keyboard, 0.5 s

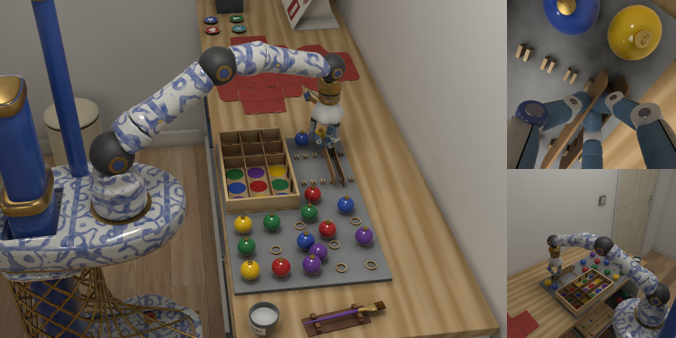R 207 1129 1520, 0 100 0, 99 0 11, 0, tips 0 -9 147, 6 5 146, -6 5 146. Base. Camera 1191, 0 63 78, 100 0 0

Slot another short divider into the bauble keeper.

> a37 r52 s29 i1 e24 x1
